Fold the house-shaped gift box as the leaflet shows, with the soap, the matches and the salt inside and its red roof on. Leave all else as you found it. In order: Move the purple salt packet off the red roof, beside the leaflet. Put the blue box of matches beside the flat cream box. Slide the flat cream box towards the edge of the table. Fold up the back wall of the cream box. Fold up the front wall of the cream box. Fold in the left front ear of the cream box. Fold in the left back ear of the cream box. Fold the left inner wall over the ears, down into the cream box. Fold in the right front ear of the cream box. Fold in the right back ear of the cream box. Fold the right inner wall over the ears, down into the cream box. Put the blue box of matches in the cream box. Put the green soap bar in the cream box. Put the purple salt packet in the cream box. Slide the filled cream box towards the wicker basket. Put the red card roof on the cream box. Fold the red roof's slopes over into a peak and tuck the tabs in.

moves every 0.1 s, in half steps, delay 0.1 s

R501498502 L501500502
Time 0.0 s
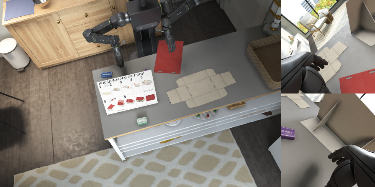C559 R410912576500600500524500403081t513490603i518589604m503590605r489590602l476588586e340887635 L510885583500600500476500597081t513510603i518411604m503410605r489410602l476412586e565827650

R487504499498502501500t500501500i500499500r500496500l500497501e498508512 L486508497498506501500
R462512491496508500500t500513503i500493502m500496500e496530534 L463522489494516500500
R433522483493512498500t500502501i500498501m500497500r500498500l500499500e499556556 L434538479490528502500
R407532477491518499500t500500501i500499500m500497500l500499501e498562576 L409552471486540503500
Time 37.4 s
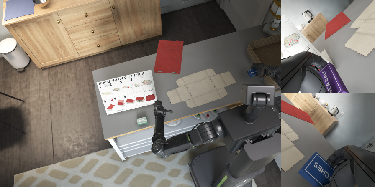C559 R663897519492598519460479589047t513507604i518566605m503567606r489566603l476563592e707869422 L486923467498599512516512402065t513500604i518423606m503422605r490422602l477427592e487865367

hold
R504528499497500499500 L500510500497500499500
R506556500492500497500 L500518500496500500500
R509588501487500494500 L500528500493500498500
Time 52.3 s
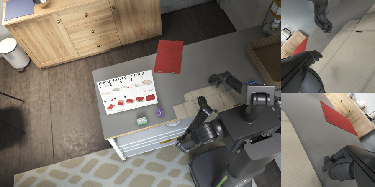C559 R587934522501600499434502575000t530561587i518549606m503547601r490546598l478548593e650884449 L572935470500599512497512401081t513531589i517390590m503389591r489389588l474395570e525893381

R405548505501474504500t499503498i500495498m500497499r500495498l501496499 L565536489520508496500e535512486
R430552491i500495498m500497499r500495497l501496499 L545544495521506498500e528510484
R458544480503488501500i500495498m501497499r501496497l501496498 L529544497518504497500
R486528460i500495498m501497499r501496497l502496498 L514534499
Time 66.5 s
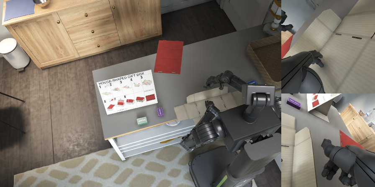C559 R583914502501600500411501546000t553573562i517535597m504537598r493527558l486530552e661884447 L582939463499600495492495400081t513531589i518390590m506411599r489389588l474395570e531894384

Li500500499m497482493
L499500498m498488494
hold
hold
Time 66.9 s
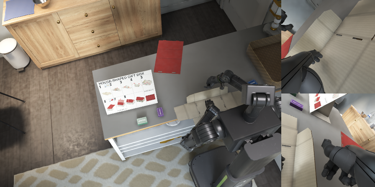C559 R583914502502600499410502544000t553573562i517535597m504537598r493527558l486530552e662884448 L582939463500600495492495400081t513531589i518390589m503390592r489389588l474395570e531894385

hold
hold
R499502496
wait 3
R514496481500490500500t501498502i500507504m500507504r499500504l500498505 L500496478513498499500t500499501i500501501m500501501r500501501l501502502
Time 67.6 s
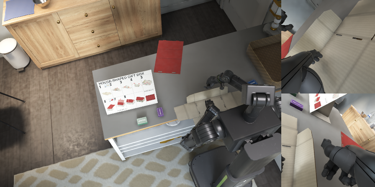C559 R583914501502600499410502544000t553573562i517535597m504537598r493527558l486530552e661884447 L582939463499600495492495400081t513531589i518390589m503390591r489389588l474395570e531894385

R531492464499480498500t504486514i501524508m500519507r497514534l494507529e550484508 L501490454527494498500t500494506i500506506m500507506r500507505l502506507
R551488443499470498500t498470529i501528507m500522507r496534542l489535539e579472510 L502482424545490499500t500489509i500511509m500512509r500512509l502510510
R561490431499462496500t479455536i500523503m500522504r497539532l495541530 L502478402558484499500t500489508i500512509m500512509r500512509l501511510e484498362
R556496429499454498500t457453528m500514501r499523511l501528510 L503472387565482500500i500513509m500513508r500511508l500511508
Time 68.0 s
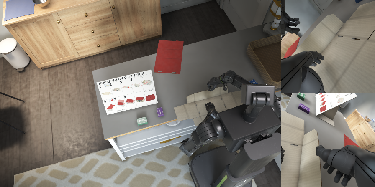C559 R588913497502600500407502535000t555553583i518559605m504557605r490548596l478549589e667882448 L582937457500600508495508400081t513524596i518398596m503398598r489398595l476404579e529895377

R541504434497446499500t464467515r500513503l500512500e562466510 L502474381566480499500t500496503i500512507m500513506r500512506l500509506
R520518447497440499500t478482504i500502500r500506501l501505500e539464523 L503482393562484499500t500496502i500514505m500513503r500513504l500510506
R505530459497436499500t492493500l500504500 L503498415553486498500t500495503i500514503m500512501r500512502l500507504
R495550470497444499500t494498499 L501518444540490499500t500492504m500511500r500511500l501505503
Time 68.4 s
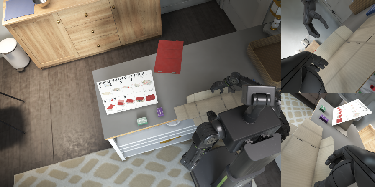C559 R594913487503600500400503509042t516512605i518567605m504567605r489567602l477569592e678878448 L582933442497592540505540408081t513517600i518415605m503415605r489414602l476416588e529893354

R491568482500454500500t497499499 L500536468528494500500t500492503i500509500m500512500r500511500l501507503
R490588491501468502500 L497556488520494503500t500488503i500509500m500505500r500510500l500508502
R493602498501480502500 L496568501516494502500t500486502i500504500m500505500r500505500l500503501
R494598500 L495558504512496502500t500489500i500504500m500503500r500503500l500503500
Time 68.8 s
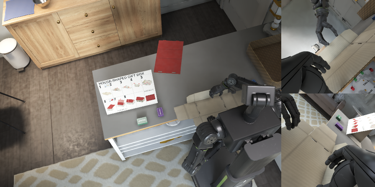C559 R592923485503600501401503485044t512511604i518568605m504568605r489568602l477570592e676877450 L582938438494584553509554416066t513505605i518427606m503426605r489427602l477426592e531891348

R496586501 Lt500491499i500502500m500503500
R498570501500498500500 Lt500499500i500503500m500502500
R500560500 Lt500484499i500510499m500506499
R499554498 Lt500499500i500500499m500501500
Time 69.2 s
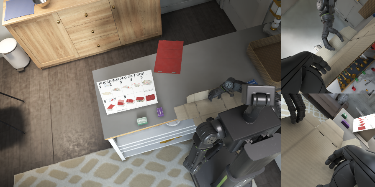C559 R592936485503600500402503482044t512511604i518568605m504568605r489568602l477570592e672880448 L581943438493582557509557418053t513495605i518430606m503429605r489429602l477427591e533892350

R499548498 Lt501484499i500505500m500503500
R499536498 Lt500504500i500495501m500497501
R502526499 Li500496500
Rm499502501
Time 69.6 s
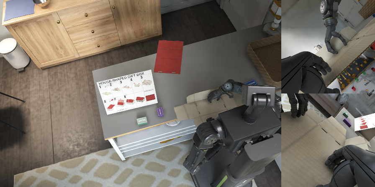C559 R591940485501600500402501482042t512511604i518566604m504565604r489568602l477570592e669882448 L581943438493582557509557418042t513487605i518432606m503431605r489429602l477427591e533892350

Ri500503501m499503501
hold
Rt501500501m499504502
Ri500504502m499505502
hold
Ri499505502 L500504504
Rt501500500m499505501 L498506507
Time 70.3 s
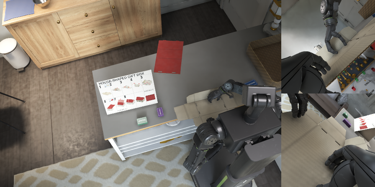C559 R591940485501600500402501481042t512511605i518565605m503566605r489568602l477570592e669882448 L581943438493582557509557419050t513492605i518429605m503429606r489429602l477427591e533892350

Ri499506501m500505501
Rm500505501
Ri500507500
hold
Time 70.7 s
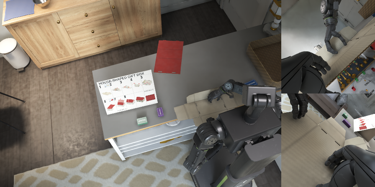C559 R592940485500600500402500481043t513511605i518566605m503568605r489568602l477570592e669882447 L581943439493582557509557419050t513492605i518429605m503429606r489429602l477427591e533893350

hold
Ri499507500
L497504510
Ri499508501 L494504524
Rt500499500m500503502 L491504538
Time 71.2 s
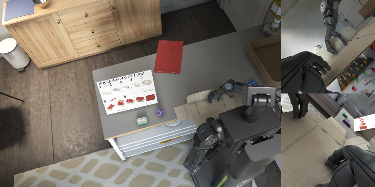C559 R592940485501600500402501481043t513512605i518566605m503569605r489568602l477570592e669882447 L581943439493582557509557419050t513492605i518429605m503429606r489429602l477427591e533893351

L489500543
Rm501502502 L490496540
Ri499509500 L491488532
L491476527500498500500
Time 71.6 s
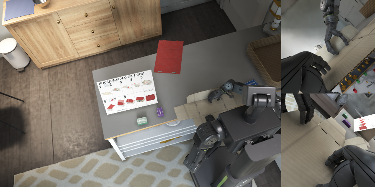C559 R592940485500600500402500481043t513511605i518566606m503568605r489568602l477570592e670882447 L580943445493582557509557418050t513492605i518429605m503429606r489429602l477427591e533893353

L491458521500496500500
Ri499509500 L490442523502494499500
Rt499499499 L488432530502494499500t499495500e493498498
L488430539500494500500t499493500e493500509
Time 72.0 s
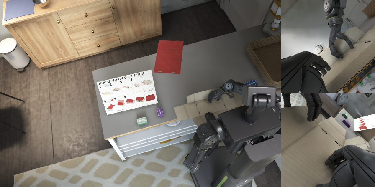C559 R592940485500600501402500481044t513511605i518567605m503568605r489568602l477570592e670882447 L579936447492582557511557419056t513498604i518429605m503429606r489429602l477427591e533893353

Rt499499500 L487436548t499491500
Rt500500501m501501501 L485444555500498500500t499490501
L485454564t499490501
Rt500501500 L483464571
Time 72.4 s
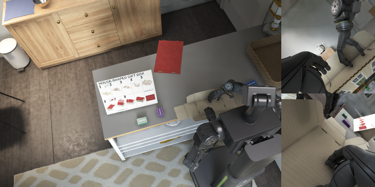C559 R592940485500600501402500482046t512510605i518568605m503569605r489568602l477570592e670882447 L577926453491582556512557419054t513496604i518429605m503429606r489429602l477427591e532894355

L482476580t499490500
L479492583t499490500
Rm501500502 L480508585t499490500
L482520578
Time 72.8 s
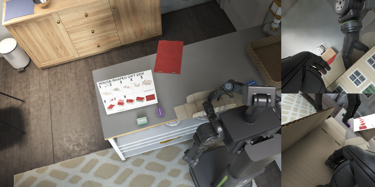C559 R592940485500600500402500482046t512510604i518568605m503569605r489568602l477570592e669882447 L575923464491582556512557419051t512493605i518429605m503429606r489429602l477427591e533895362

Rt501502500 L483526567
L489524547t500492499
Rm501499501 L490518530
L497506508e493498509
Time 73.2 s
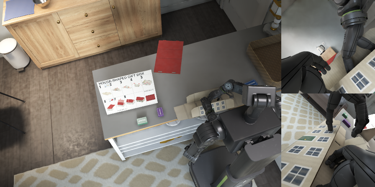C559 R592940485500600501402500481045t513511604i518568605m503569605r489568602l477570592e670882447 L573925473491582556512557419047t512489605i518429605m503429606r489429602l477427591e534896369

Rm501499502 L502494484
L508486460t500495500
L512482439
Rt500502500 L515484419t501499500
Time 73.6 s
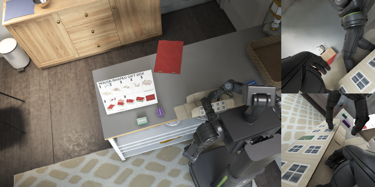C559 R591940485500600500402500481045t513510604i518568605m504568605r489568602l477570592e669882447 L573924471491582557512557419044t512486604i518429605m503429606r489429602l477427591e533896369

L516488399501504497500t501502500
L510492384500508494500t501503500e463474411
L499496373501512491500t500504500e443462404
Ri499507500m500499501 L485502370500514489500t500504500e428448404
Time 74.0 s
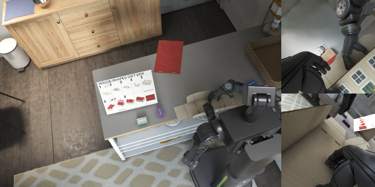C559 R591940485500600501402500481045t513511604i518568605m504568605r489568602l477570592e669882447 L575921456494582557511557419046t513488604i518429605m503429606r489429602l477427591e531894358

Ri499506500 L473510373502514488500t500504500e419438409
Rm500499502 L465518389500512489500
L458528416501510491500
Rt500503500i500506501m500498502 L451540446
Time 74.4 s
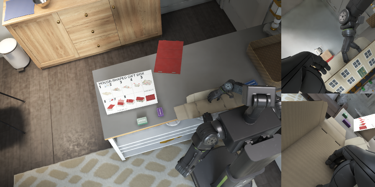C559 R591940485500600501402500481045t513511604i517568605m503568605r489568602l477570592e669882447 L572922437502582558509557419050t513492604i518429605m503429606r489429602l477427591e520886344

L441554472499506498500
L433568488
Rt500499500 L426576497
Rm501499501 L426576503497502499500
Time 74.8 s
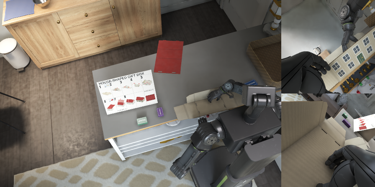C559 R591940485500600501402500481042t513513604i517567606m503567605r489568602l477570592e669882447 L562931432505581558507557418050t513492604i518429605m503429606r489429602l477427591e511880341

Rt500498500 L433568505
L446554504
Rm500500501 L465536503
Ri500507500
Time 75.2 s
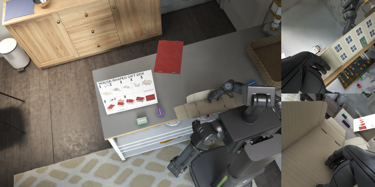C559 R591940485500600500402500481043t513511604i518567606m504567605r489568602l477570592e669882447 L554939432506582557507557418050t513492604i518429605m503429606r489429602l477427591e508879343

hold
hold
hold
L495514521503496507500
L493522542506492515500
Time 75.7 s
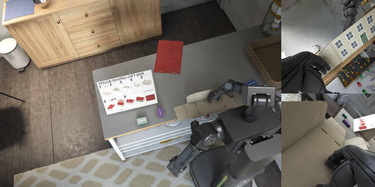C559 R591940485500600500402500481044t513511604i517568605m503567605r489568602l477570592e669882447 L553940432506582557507557418050t513492604i518429605m503429606r489429602l477427591e508879344

L488524561508490516500
Ri501507500 L485522566506490515500
L486512568
Rt500499500 L489504565502496506500
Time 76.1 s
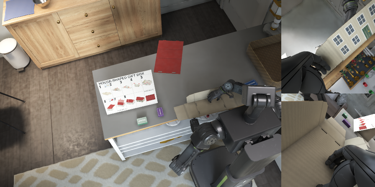C559 R591940485500600500402500481044t513511604i517568605m503568605r489568602l477570592e669882447 L551943439498580560506560420050t513492604i518429605m503429606r489429602l477427591e512883347

L498494561503496501500
L508488557500496500500
L521478552497494499500m500499499e513514521
L532468543492496497500
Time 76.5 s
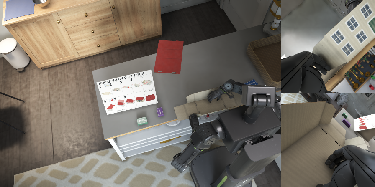C559 R591940485500600501402500482044t513511604i518568605m504567605r489568602l477570592e669882447 L550942449495579561507561421049t513492604i518431605m504429606r489429602l477427591e515887353

L544458530488498492500
Rm500501501 L552454518483500485500
L561456506483502483500i500497500
L561462502483500485500
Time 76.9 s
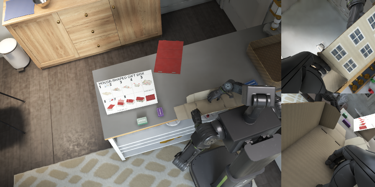C559 R591940485500600501402500482044t513511604i518568605m504568605r489568602l477570592e669882447 L556935454497583556511556418050t513492604i517430605m504429605r489429602l477427591e517888354

Rm500500502 L549476498487500490500m500500501
Li501499501
hold
Ri500506501
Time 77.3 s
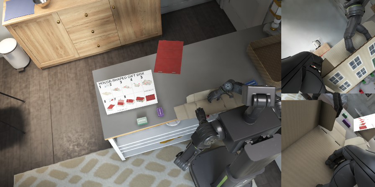C559 R591940485500600500402500482044t513511604i518568605m504568605r489568602l477570592e669882447 L563931453502586551514550414051t513492604i517428605m504429605r489429602l477427591e519889355

hold
hold
L510504503t500494500i500502499m500506499r500506500l500507500
L518502502t500488500i500508499m500511499r500511500l500513500
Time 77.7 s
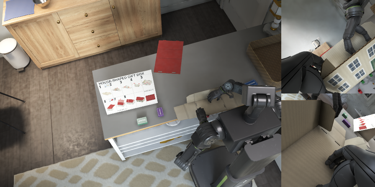C559 R591940485500600500402500481044t513511604i518568605m504567605r489568602l477570592e669882447 L564931453502586550514549414050t513492604i518429606m504429606r489429602l477428591e519889355

Rm499501502 L527502502497498499500t500488500i500510500m500512500r500512500l500513500
L529502502t500489500i500512500m500511500r500512500l500513500
L530504501t500503500i500504500m500511500r500513500l500511500
L530504501497498499500t501498499i500502499m500502500r500503500l500501500
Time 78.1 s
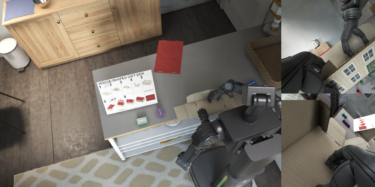C559 R591940485500600500402500481044t513511604i517568606m503567605r489568602l477570592e670882447 L568931453502587549515549414027t512482605i517439606m504446605r489446603l477446592e522891355

L530504499498496501500t502489497i500504499m500499499
L525504499t502481495i500509498m500499498
Ri501506500m500501501 L525504497500494500500t501489498i500506499m500499499
L520504496500494500500t501496500i500505499m500501500r500502500l500501500
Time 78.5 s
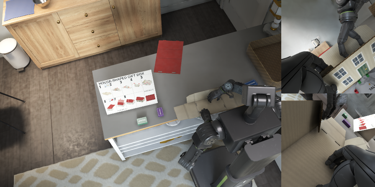C559 R591940485500600500402500481044t513511604i517568606m503568605r489568602l477570592e670882447 L572931453501587549516548414016t512473602i517443604m504446604r489445602l477444592e526892355

L516504498i500504500m500502501r500503500l500503500
Lr500504500l500504500
Rm500501502 Lt500497500i500504500m500503500r500503500
Rt500501500 Lt500496499r500503500l500503500
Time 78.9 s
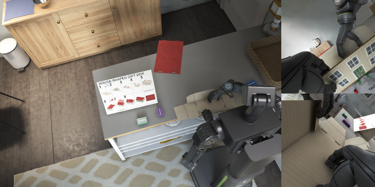C559 R591940485500600500402500482045t513511604i518568605m503568605r489568602l477570592e669882447 L574931452500587549518548414013t513473603i517447605m504447605r489448602l477447592e529893355

Lt500496499i500503499m500503500
Lt501496499i500503499r500502500l500502500
Lm500502500
Lt501496500r500502500l500502500
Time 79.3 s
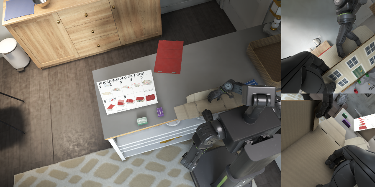C559 R591940485500600501402500482044t513511604i518568605m504568605r489568602l477570592e669882447 L574931452500587549518548414008t512471603i517449604m504451604r489451603l476450592e529893355

Rt499500500 Li500502500m500502500
Lt500496499
Lt501494498i500504499m500502499r500501500l501501500
Rm499501502 Lt501492498i500505499m500503499
Lt501494498i500504499m500502499l500501500
L497502503t500498500i500501500m500501500l499500500
Ri501505501 L495500504502500499500t500501500i500499500m500499500r500499500l499499500
L494498502504500499500t500502500i500498500m500498500r500498500l500497500
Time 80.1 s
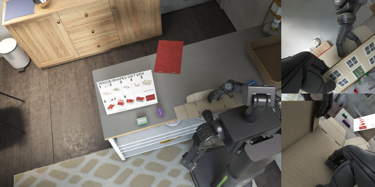C559 R591940485500600501402500482045t513511604i518568605m503568605r489568602l477570592e669882447 L574931452500587549518548414006t512470603i517450605m503452605r489453603l477452592e529893355

L493498503t500502500i500497500m500497500r500497500l500497500
Ri501505500 L493498503504500499500t500502500i500497500m500497500r500497500l500497500
L492496501t500505500i500494500m500493500r500493500l500493500
Rt501500500 L494492500504502499500t500513500i500487500m500487500r500488500l500486500e482494498
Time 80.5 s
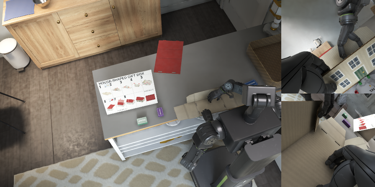C559 R591940485500600500402500481044t512511604i518568605m503568605r489568602l477570592e669882447 L573930453500586551519550415015t513474604i517445605m503448605r489450603l476448592e528892354

L492486497506502500500t500521499i500480499m500484500r500484500l501483501e479492495
L489468489508504499500t500518500i500478498m500485500r500482500l500483500
L486450480511506500500t500510500i501484498r500488500l501490499
L483440479511506500500t500502500i500498500
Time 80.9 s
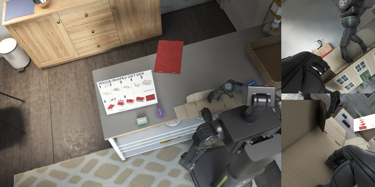C559 R591940485500600501402500481044t512511604i518568605m503568605r489568602l477570592e669882447 L572927452501585553518552416051t513492604i517425604m503432605r489433603l476429593e526892354

L481440484509506501500i500506501r500498499
L475450508500506500500i500508502l500499500
L468460534489506500500
Ri501504501 L456470573477508501500t500500501e445494584
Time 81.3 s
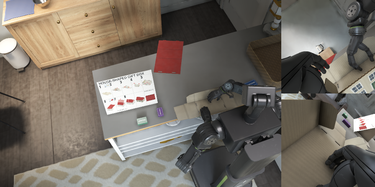C559 R591940485500600501402500481044t512511604i518568605m503568605r489568602l477570592e669882447 L569918449503583556515555418055t513494604i517425605m503428605r489427602l477425591e520888351

L447474605466510501500e440492625
L441478629458512502500e436482654
L437478639455512501500e441470667
L436480642453512501500
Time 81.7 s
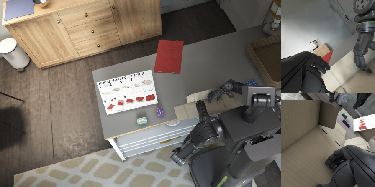C559 R591940485500600500402500482044t513511604i518568606m503567605r489568602l477570592e670882447 L561914464505591541511541409054t513494605i518427606m503428605r489427602l477425592e510887371

L436482644453512501500
Ri501505500m499502501 L438492643458510502500
L437506641463508504500
L439524638468508506500
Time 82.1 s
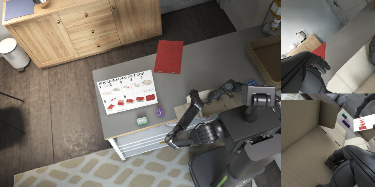C559 R591940485500600500402500481044t513511604i518568605m503567605r489568602l477570592e670882447 L551912485505598519505518402054t513494605i518427606m503428605r489427602l477425592e506880395

L441540633473506508500
Rm499502502 L448546618478504509500
L457544597481502507500
Rt499500500 L470532566
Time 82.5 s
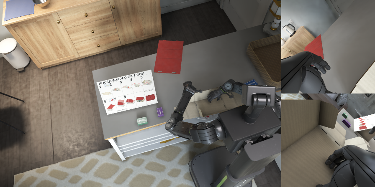C559 R591940485500600500402500481044t513511604i518568605m503568605r489568602l477570592e669882447 L543916502502600505501505400054t513494605i518427606m503428605r489427602l477425592e510876409

hold
hold
hold
Ri501504501
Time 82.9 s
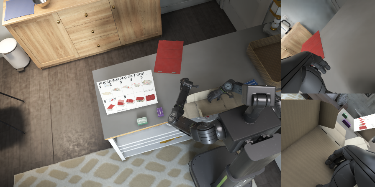C559 R591940485500600500402500481044t513511604i518568605m503568605r489568602l477570592e669882447 L539919510500600500501500400054t513494605i518427606m503428605r489427602l477425592e513873416

hold
Rm499503502
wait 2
Rt499501501 L500504500
hold
Rm499503502
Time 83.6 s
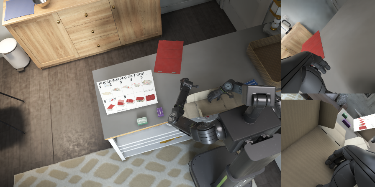C559 R591940485500600500402500482044t513511605i518568605m504568605r489568602l477570592e669882447 L539920510500600500501500400054t513494605i518427606m503428605r489427602l477425592e513873416

Rt499500500
hold
hold
L499526498
L500548496
